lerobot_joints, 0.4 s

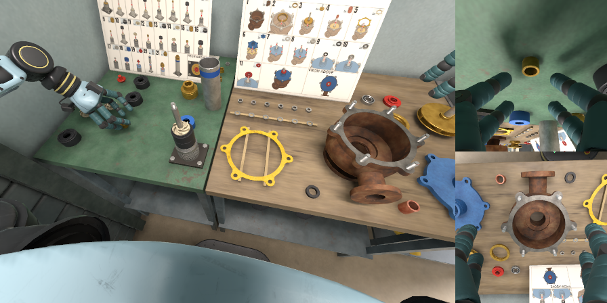R joints 137 61 -102 99 -62 115 132, 402 -299 1120, 0 0 -100, 0 100 0, 112, tips 19 -66 131, 19 66 131, -19 66 131, -19 -66 131. L joints 67 91 -74 94 119 -72 -163, 438 415 861, 17 -47 -86, 94 34 0, 40, tips 18 28 131, 19 -28 131, -19 -28 131, -19 28 131. Torso joints 604. Base. Camera 120 15 1290, 52 11 -85, 21 -98 0
{"right_j1.pos": 136.8, "right_j2.pos": 61.0, "right_j3.pos": -102.2, "right_j4.pos": 99.3, "right_j5.pos": -62.1, "right_j6.pos": 114.5, "right_j7.pos": 132.0, "right_grip.pos": 100, "right_thumb_x.pos": 18.6, "right_thumb_y.pos": -65.9, "right_thumb_z.pos": 131.1, "right_index_x.pos": 18.6, "right_index_y.pos": 65.7, "right_index_z.pos": 131.2, "right_middle_x.pos": -18.6, "right_middle_y.pos": 65.7, "right_middle_z.pos": 131.2, "right_ring_x.pos": -18.6, "right_ring_y.pos": -65.7, "right_ring_z.pos": 131.2, "left_j1.pos": 67.1, "left_j2.pos": 90.6, "left_j3.pos": -74.2, "left_j4.pos": 94.3, "left_j5.pos": 118.7, "left_j6.pos": -72.0, "left_j7.pos": -162.9, "left_grip.pos": 36, "left_thumb_x.pos": 18.2, "left_thumb_y.pos": 27.9, "left_thumb_z.pos": 131.1, "left_index_x.pos": 18.6, "left_index_y.pos": -28.4, "left_index_z.pos": 130.9, "left_middle_x.pos": -18.6, "left_middle_y.pos": -27.9, "left_middle_z.pos": 130.9, "left_ring_x.pos": -18.6, "left_ring_y.pos": 28.2, "left_ring_z.pos": 130.9, "t1.pos": 604.3, "forward.pos": 0.0, "left.pos": 0.0, "turn_left.pos": 0.0}

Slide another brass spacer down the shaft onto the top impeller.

{"right_j1.pos": 136.8, "right_j2.pos": 61.0, "right_j3.pos": -102.2, "right_j4.pos": 99.3, "right_j5.pos": -62.1, "right_j6.pos": 114.5, "right_j7.pos": 132.0, "right_grip.pos": 100, "right_thumb_x.pos": 18.6, "right_thumb_y.pos": -65.8, "right_thumb_z.pos": 131.2, "right_index_x.pos": 18.6, "right_index_y.pos": 65.7, "right_index_z.pos": 131.2, "right_middle_x.pos": -18.6, "right_middle_y.pos": 65.7, "right_middle_z.pos": 131.2, "right_ring_x.pos": -18.6, "right_ring_y.pos": -65.7, "right_ring_z.pos": 131.2, "left_j1.pos": 65.7, "left_j2.pos": 90.1, "left_j3.pos": -75.2, "left_j4.pos": 93.9, "left_j5.pos": 118.3, "left_j6.pos": -70.0, "left_j7.pos": -163.7, "left_grip.pos": 27, "left_thumb_x.pos": 18.2, "left_thumb_y.pos": 24.0, "left_thumb_z.pos": 130.8, "left_index_x.pos": 18.6, "left_index_y.pos": -23.1, "left_index_z.pos": 130.9, "left_middle_x.pos": -18.6, "left_middle_y.pos": -23.9, "left_middle_z.pos": 130.9, "left_ring_x.pos": -18.6, "left_ring_y.pos": 23.2, "left_ring_z.pos": 130.9, "t1.pos": 604.3, "forward.pos": -0.1, "left.pos": -0.1, "turn_left.pos": 0.0}
